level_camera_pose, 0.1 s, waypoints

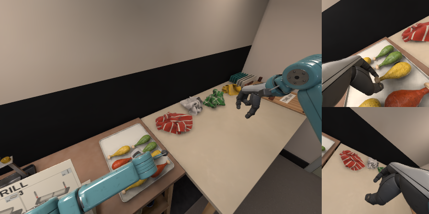R 323 309 398, 1 100 0, -11 0 99, 26, tips 15 18 125, 15 75 125, 7 44 74. L -82 590 345, 17 97 16, 69 0 -72, 8, tips 16 -29 124, 16 -62 125, 6 -43 69. Base. Head -6 36. Camera 643, 0 59 81, 100 0 0
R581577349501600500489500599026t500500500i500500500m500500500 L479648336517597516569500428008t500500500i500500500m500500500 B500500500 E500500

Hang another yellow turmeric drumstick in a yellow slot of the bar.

R581577349501600500489500599025i500501501 L484627341496600496569500428000t501493499i501506499m500500496
